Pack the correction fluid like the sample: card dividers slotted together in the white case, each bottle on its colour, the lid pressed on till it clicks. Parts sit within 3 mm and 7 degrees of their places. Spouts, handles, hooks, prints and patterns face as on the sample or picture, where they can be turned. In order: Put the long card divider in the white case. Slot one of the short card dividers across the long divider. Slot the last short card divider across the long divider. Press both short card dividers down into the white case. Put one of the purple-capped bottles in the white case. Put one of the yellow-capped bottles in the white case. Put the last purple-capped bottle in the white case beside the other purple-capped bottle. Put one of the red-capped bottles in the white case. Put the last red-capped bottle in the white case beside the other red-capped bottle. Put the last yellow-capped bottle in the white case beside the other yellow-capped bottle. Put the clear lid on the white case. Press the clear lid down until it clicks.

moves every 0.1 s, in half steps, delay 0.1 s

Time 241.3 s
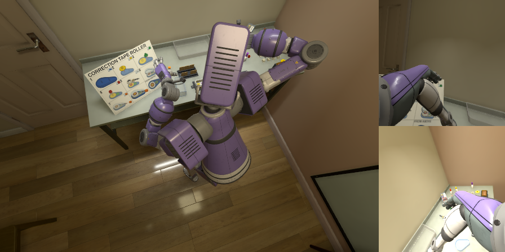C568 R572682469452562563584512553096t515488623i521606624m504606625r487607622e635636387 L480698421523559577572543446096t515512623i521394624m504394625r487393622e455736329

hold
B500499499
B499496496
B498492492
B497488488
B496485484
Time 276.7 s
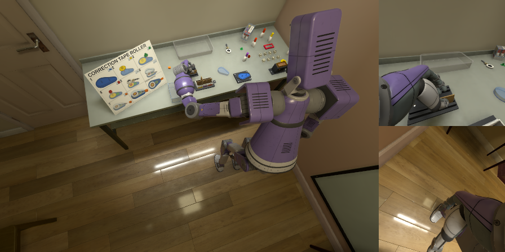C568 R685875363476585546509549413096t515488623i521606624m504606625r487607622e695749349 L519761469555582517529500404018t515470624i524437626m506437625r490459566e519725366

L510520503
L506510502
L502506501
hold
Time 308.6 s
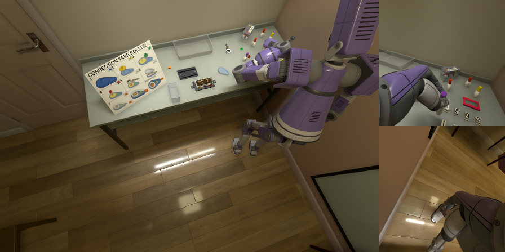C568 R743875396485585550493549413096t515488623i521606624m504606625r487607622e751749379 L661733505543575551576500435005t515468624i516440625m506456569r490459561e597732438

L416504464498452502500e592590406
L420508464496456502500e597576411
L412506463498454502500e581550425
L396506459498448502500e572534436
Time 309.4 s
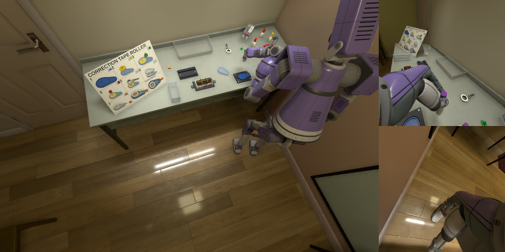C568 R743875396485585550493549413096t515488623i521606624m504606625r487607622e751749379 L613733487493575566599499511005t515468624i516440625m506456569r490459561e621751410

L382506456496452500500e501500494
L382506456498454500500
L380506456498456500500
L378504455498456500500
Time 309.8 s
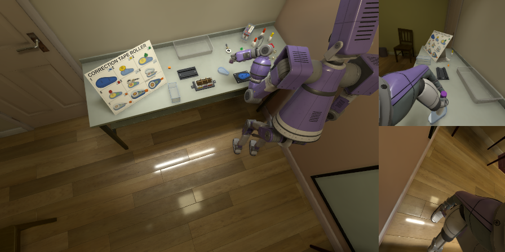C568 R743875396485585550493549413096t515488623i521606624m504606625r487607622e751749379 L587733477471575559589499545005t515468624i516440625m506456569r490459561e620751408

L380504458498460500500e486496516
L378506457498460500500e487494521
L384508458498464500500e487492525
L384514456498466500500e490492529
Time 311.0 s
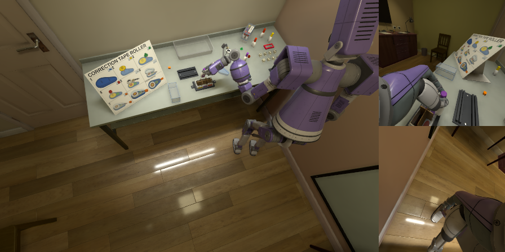C568 R743875396485585550493549413096t515488623i521606624m504606625r487607622e751749379 L539747457445575536555500584005t515468624i516440625m506456569r490459561e616751408

hold
hold
L503504490
L506506481500500498500
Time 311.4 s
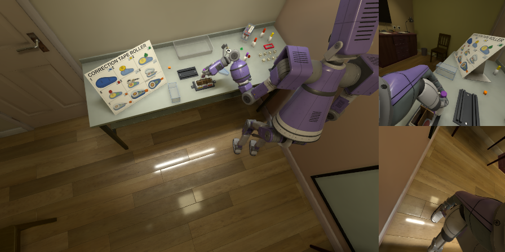C568 R743875396485585550493549413096t515488623i521606624m504606625r487607622e751749379 L539747457445575536555500584005t515468624i516440625m506456569r490459561e617751408

L509506475
L509508477
L506506485
L503504490
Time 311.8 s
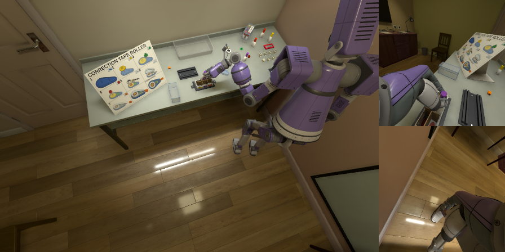C568 R743875396485585550493549413096t515488623i521606624m504606625r487607622e751749379 L541748452445576536555500584005t515468624i516440625m506456569r490459561e619752404

L500504496
L500504500
L500506500
L500508500
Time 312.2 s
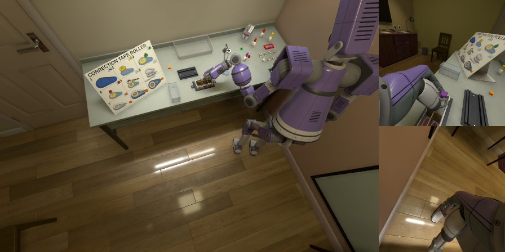C568 R743875396485585550493549413096t515488623i521606624m504606625r487607622e751749379 L541749451445576536555500584005t515468624i516440625m506456569r490459561e620752403

L500510500
L500508500
hold
hold
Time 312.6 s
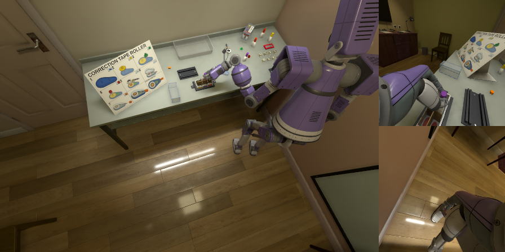C568 R743875396485585550493549413096t515488623i521606624m504606625r487607622e751749379 L541751451445576536555500584005t515468624i516440625m506456569r490459561e621752402

hold
L500510502
L500520502
L500526502
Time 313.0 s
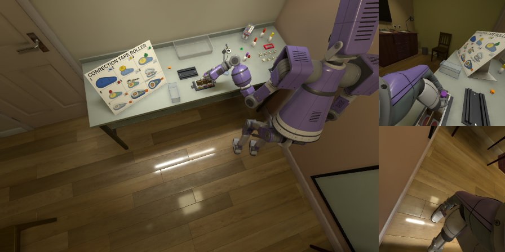C568 R743875396485585550493549413096t515488623i521606624m504606625r487607622e751749379 L541752451445576536555500584005t515468624i516440625m506456569r490459561e621752402

L500528502e503500490
L500522502
L500512502
L500506502
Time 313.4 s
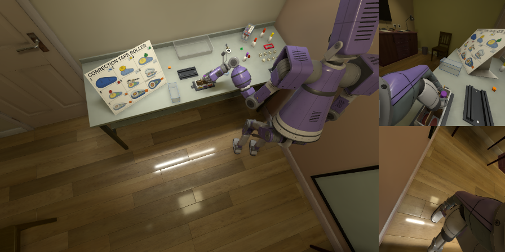C568 R743875396485585550493549413096t515488623i521606624m504606625r487607622e751749379 L541757451445576536555500584005t515468624i516440625m506456569r490459561e622752400

hold
L500500500
hold
Lt500497499i500503499
Lt500499500i500501500
L500502500t500501500i500499500
Lt500501500i500499500
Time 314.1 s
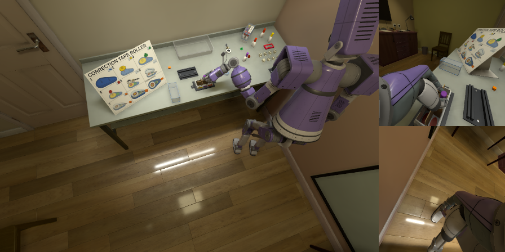C568 R743875396485585550493549413096t515488623i521606624m504606625r487607622e751749379 L541758452445576536555500584005t515468624i515439626m506456569r490459561e622752400

Lt500502500i500498500
Lt500503500i499497500
Lt500502500
L500496500i499498500m500500502r500500502
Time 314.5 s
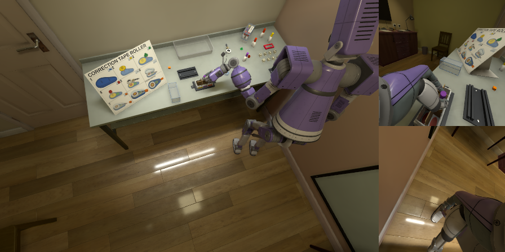C568 R743875396485585550493549413096t515488623i521606624m504606625r487607622e751749379 L541758452445576536555500584009t515470624i515437626m506456569r490459561e623752400

L500480500i500498500m500501503r500501503
L505464505i500499500m500501503r500501504
L526458519500506500500m500500502
L552462536500512500500m500500502
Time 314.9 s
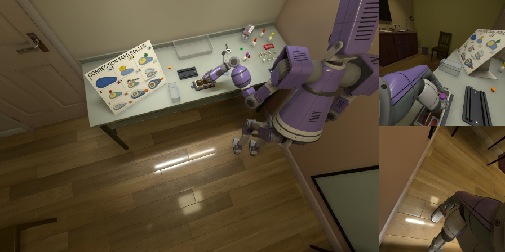C568 R743875396485585550493549413096t515488623i521606624m504606625r487607622e751749379 L541756452445576536555500584010t515471624i515435626m506457571r490460564e622752402

L582476554500520500500m500499502e525502511
L601492566500524500500e536504506
L610498574500526500500e543504509
L612498576500526500500e544502515
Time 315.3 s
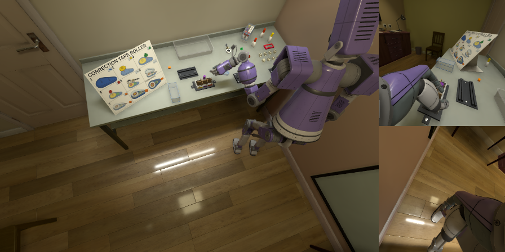C568 R743875396485585550493549413096t515488623i521606624m504606625r487607622e751749379 L554749461450576542563500577011t515471624i515435626m507457574r490460566e627753404

L612498576500526500500e544500519
L612498576500526498500e524498519
L612498576500528498500e509498523
L608498573500528500500e515496528
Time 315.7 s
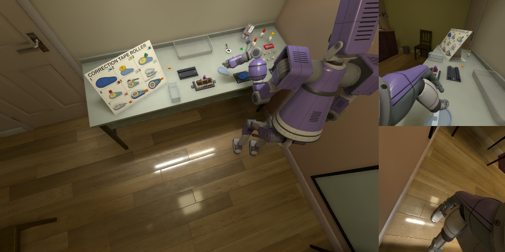C568 R743875396485585550493549413096t515488623i521606624m504606625r487607622e751749379 L578749477458576550577500564011t515471624i515435626m507456574r490460566e635753408

L610500576500528500500e518496534
L612498578500526500500e511492542
L612498578500526500500e515490546
L610498576500526498500e516488548
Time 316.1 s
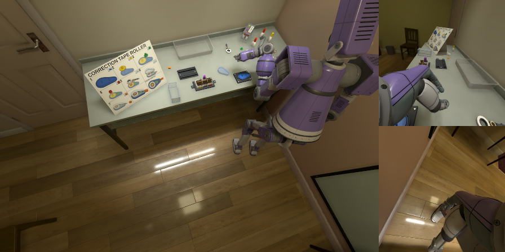C568 R743875396485585550493549413096t515488623i521606624m504606625r487607622e751749379 L605748495469576558589500546011t515471624i515435626m507456574r490460566e637752415

L608498573500528498500e512486552
L610498576500528498500e507480559
L610498578500528498500e513476562
L610498578500526498500e512470566
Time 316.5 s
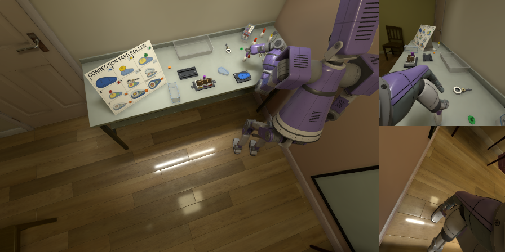C568 R743875396485585550493549413096t515488623i521606624m504606625r487607622e751749379 L629748511481576563596500529011t515471624i515435626m507456574r490460566e640748427

L610498576500526498500e512466568
L608498575500528498500e512460570
L610498577500528498500e514452572
L610498578500528498500e513440578
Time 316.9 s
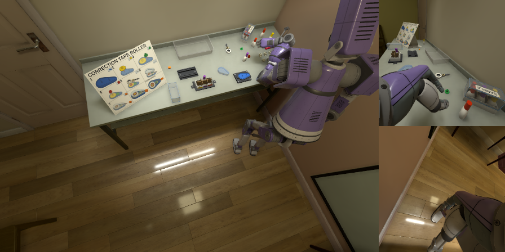C568 R743875396485585550493549413096t515488623i521606624m504606625r487607622e751749379 L653747527493576565600500510011t515471624i515435626m507456574r490460566e644741442

L608498575500528498500e515430578
L600500572500526498500e522426571
L587506565500522498500e529428560
L566514554498516498500e531438544
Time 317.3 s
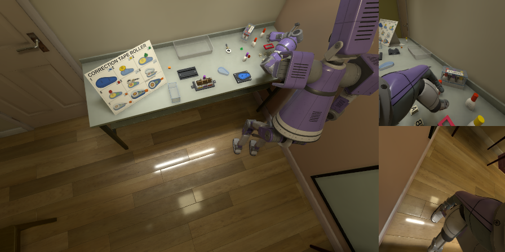C568 R743875396485585550493549413096t515488623i521606624m504606625r487607622e751749379 L673747541504575566600501493011t515471624i515435626m507456574r490460566e648727457

L543520543498510498500e529452530
L526524533e524464519
L514520520e515476510
L505512511e507486505
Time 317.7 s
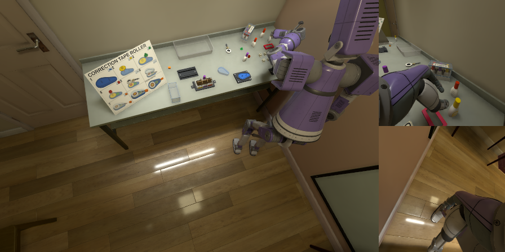C568 R743875396485585550493549413096t515488623i521606624m504606625r487607622e751749379 L687751553510576565599501484011t515471624i515435626m507456574r490460566e654716464

hold
L500502502
hold
hold
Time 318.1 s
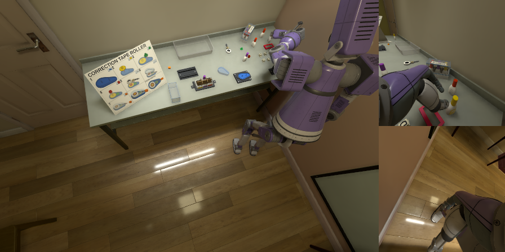C568 R743875396485585550493549413096t515488623i521606624m504606625r487607622e751749379 L687752554511576565599500484011t515471624i515435626m507456574r490460566e656714465

L503506510500508500500t501503500i500497500
L502514520500516500500t501504500i500496500e487496507
L500522530500524500500t500504500e479492510
L502524536500528500500e478490512
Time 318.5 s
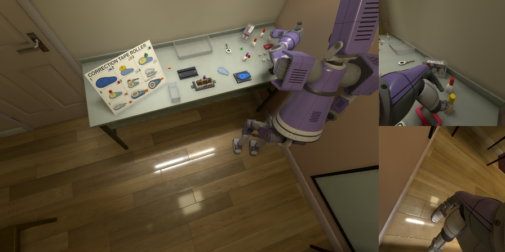C568 R743875396485585550493549413096t515488623i521606624m504606625r487607622e751749379 L688753556514576564598500478014t515474624i515433626m507456574r490460566e655714466

L504524535500526500500e485490510
L503516527500518498500e491492507
L502510516500512498500e493492505
L501506508500508500500e496494503
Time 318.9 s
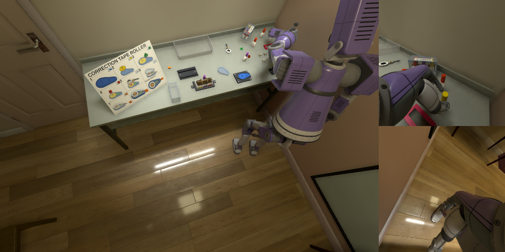C568 R743875396485585550493549413096t515488623i521606624m504606625r487607622e751749379 L689758563526575560592500461017t515476624i515431626m507456574r490460566e652712468

hold
L500500502
hold
hold
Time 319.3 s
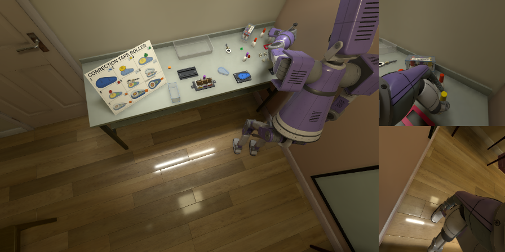C568 R743875396485585550493549413096t515488623i521606624m504606625r487607622e751749379 L689759564527575560591500459017t515476624i515431626m507456574r490460566e651711468

L500502500t500497500i500503500
Lt500495500i500506500
Lt500495500
Lt500496500i500506500
Lt500496500i501506500
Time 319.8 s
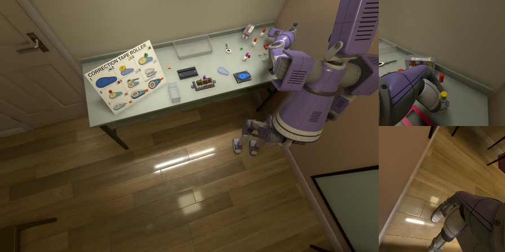C568 R743875396485585550493549413096t515488623i521606624m504606625r487607622e751749379 L689759564527575560591500459011t515472624i515436626m507456574r490460566e652711468

Lt500496500i501506500
Lt500496500i501506500
Lt500497499i500505498m500500499
Lt500496499m500500497r500499498
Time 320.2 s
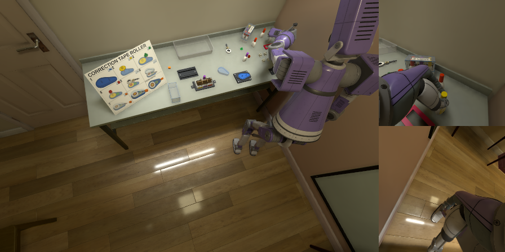C568 R743875396485585550493549413096t515488623i521606624m504606625r487607622e751749379 L689759564527575560591500459006t515469625i516440626m507456574r490460566e652711468

Lr500500497
Lm500500497r500500497
Lm500500497r500500497
hold
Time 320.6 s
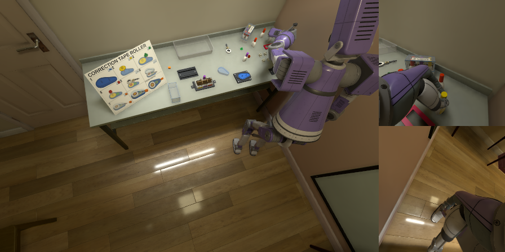C568 R743875396485585550493549413096t515488623i521606624m504606625r487607622e751749379 L689759564527575560591500459006t515469625i516441625m507456571r490460562e652711468

hold
L500482500e487486510
L498460500
L494436501500502500500
L488420501498506500500
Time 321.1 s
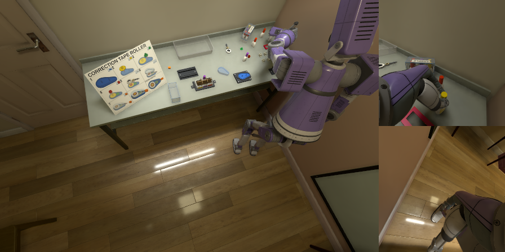C568 R743875396485585550493549413096t515488623i521606624m504606625r487607622e751749379 L689755564527575560591500459006t515469625i516441625m507456569r490459561e649709470

L460412499500520500500
L426414497500536500500e356484507
L392444493498550500500e322486487
L374472489498560500500e317486464
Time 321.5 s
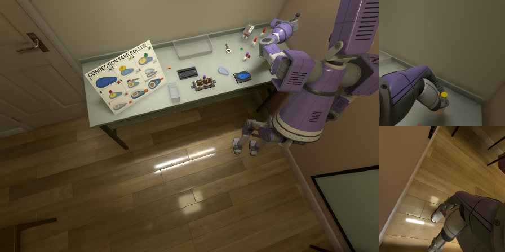C568 R743875396485585550493549413096t515488623i521606624m504606625r487607622e751749379 L681738564535576555585500447006t515469625i516441625m507456569r490459561e630706472

L365496480498564500500e324486443
L368498474500564498500e345474433
L375500469500558498500e375464433
L375500465500554498500
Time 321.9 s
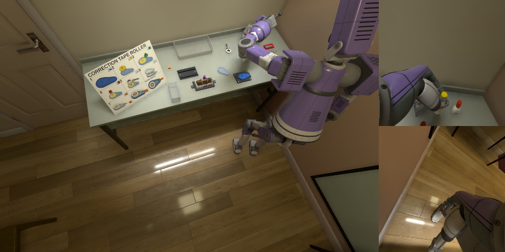C568 R743875396485585550493549413096t515488623i521606624m504606625r487607622e751749379 L659734560553576538559500419006t515469625i516441625m507456569r490459561e595702463

L382498462500548498500
L388500460500542498500
L389500455500542500500
L388502446500542500500
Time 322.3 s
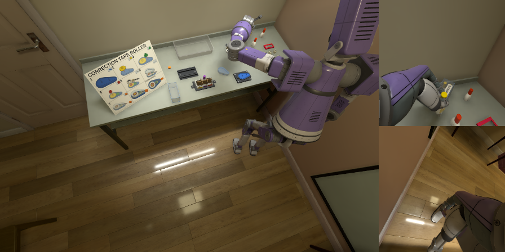C568 R743875396485585550493549413096t515488623i521606624m504606625r487607622e751749379 L634734552563576516525500403006t515469625i516441625m507456569r490459561e577695450

L390500439500540498500
L395498431500536498500
L396498425500532500500
L403500422500530500500
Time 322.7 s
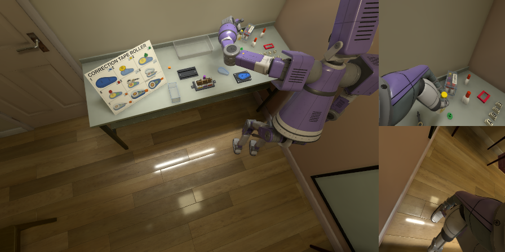C568 R743875396485585550493549413096t515488623i521606624m504606625r487607622e751749379 L608734537566575496494500400006t515469625i516441625m507456569r490459561e570694441

L405502416498526500500
L406502410498524500500
L410502409498520500500
L408502407498520500500
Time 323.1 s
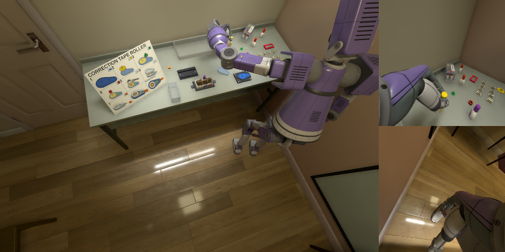C568 R743875396485585550493549413096t515488623i521606624m504606625r487607622e751749379 L588734519564575484475500403006t515469625i516441625m507456569r490459561e566692433

L412504409498520500500
L416504411498520500500
L430502425498516502500
L454502450498510502500
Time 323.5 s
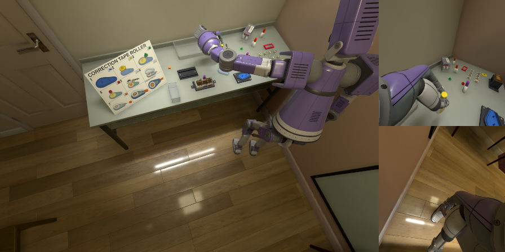C568 R743875396485585550493549413096t515488623i521606624m504606625r487607622e751749379 L571734502562575477464501407006t515469625i516441625m507456569r490459561e562689427

L479504475498506500500
hold
L500502500
L500500500
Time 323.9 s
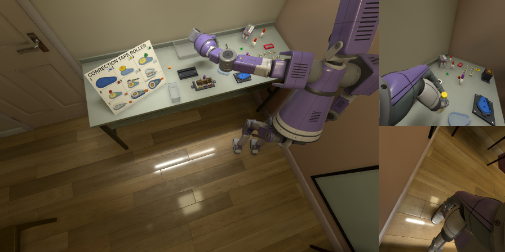C568 R743875396485585550493549413096t515488623i521606624m504606625r487607622e751749379 L562734493560575473458501409006t515469625i516441625m507456569r490459561e562689427

hold
B501501505
B504501517
B508502534
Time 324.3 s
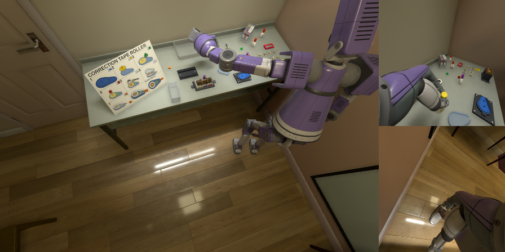C568 R743875396485585550493549413096t515488623i521606624m504606625r487607622e751749380 L562734493560575472458500409006t515469625i516441625m507456569r490459561e562689426

B511503549
B514504562
B515504567
B515504568
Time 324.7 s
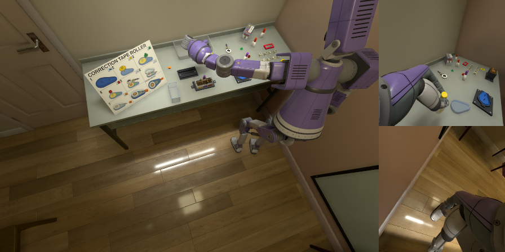C568 R740875409478585547505549413096t515488623i521606624m504606625r487607622e750749393 L547734480563575481470500404006t515469625i516441625m507456569r490459561e556689415

B515504565
B513504558
B510503545
B507502530
